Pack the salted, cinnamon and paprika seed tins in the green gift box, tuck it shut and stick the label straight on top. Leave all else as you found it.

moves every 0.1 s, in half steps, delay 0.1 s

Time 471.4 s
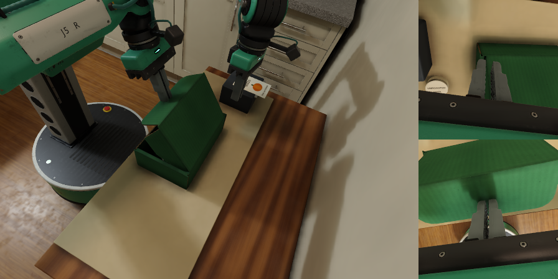C552 R489599353531594485457500410003e415555288 L528606356479597489452480415011e514553452

L429508403513500536500
L438506418511500531500
L453502442507500523500
L477502473
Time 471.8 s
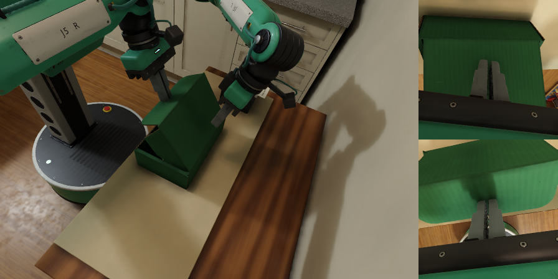C552 R489599353532594485457500410003e415556288 L516607339458591496456476413004e501563425

hold
hold
hold
hold
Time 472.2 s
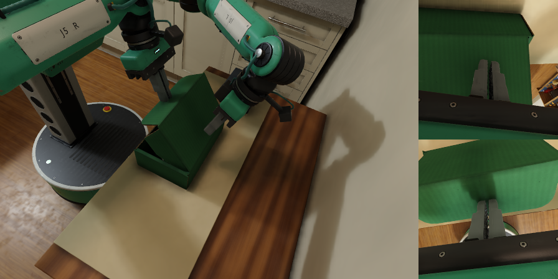C552 R489599353532594485457500410003e415556288 L515607337456590497456476413004e500563424

hold
L499498506
hold
L499498506
hold
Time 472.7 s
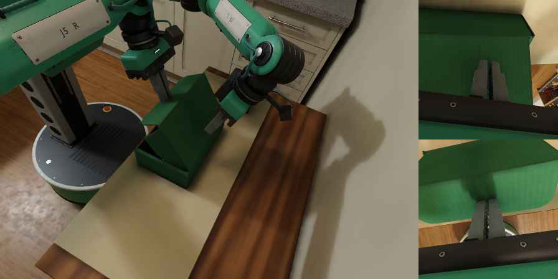C552 R489599353532594485457500410003e415556288 L515607337457590497457476413004e501563425

hold
R500506500 L489504515
R502512501499500497500 L479508528500498500500
R504516500498500495500 L477508527
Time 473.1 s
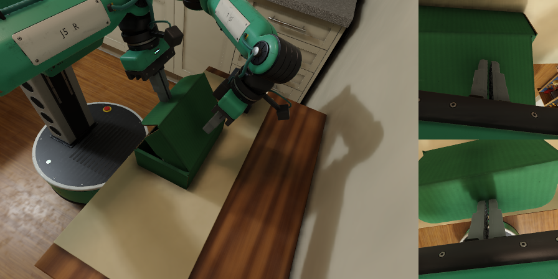C552 R489600353532593485457500410003e415556288 L513609340457590497457476413004e505562430

R507518499495500491500 L477506518499500497500
R508528497492500488500 L479508513501500494500
R508536497491500485500 L482508512501498492500
R499540502492500483500 L482512512500496491500
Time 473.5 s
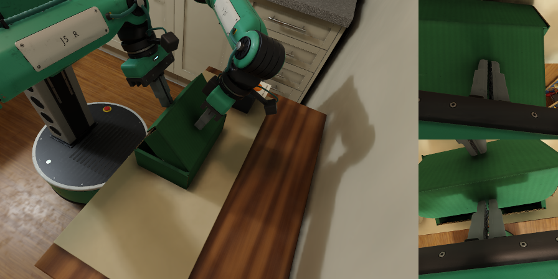C552 R490605353540589481457500410003e415559287 L509611343460592497457478412004e508561435

R489544506493500486500 L479516513500498489500
R485538509493500486500 L477520512501498487500
R488534508493500486500 L480520511501498487500
R491532505494500489500e503514499 L482520512500498489500
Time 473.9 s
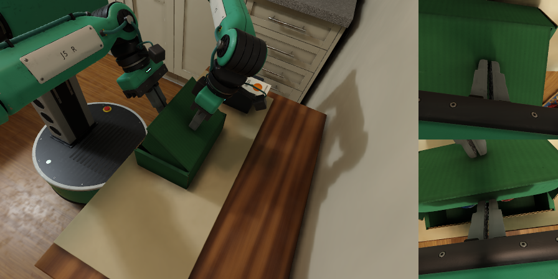C552 R487615354550583477457500410003e415563286 L505614345470595496457482412004e509558440

R492530503494502489500 L484520511500500491500e501490503
R494526504494502489500 L485520509501500492500e499494502
R494522504495500491500 L488518508501498492500e500498500
R494514504 L489518506501498492500
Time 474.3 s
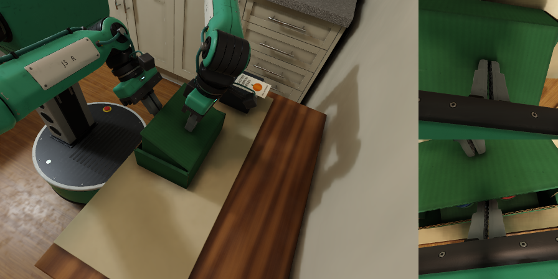C552 R486620355555580474457500410003e416566286 L503617346476597495457485411004e510556441

R489504506500500500500 L490520507501500492500
R483490510 L490520507500500491500
R480474511 L491522505500498491500
R485458509 L491522505501498492500
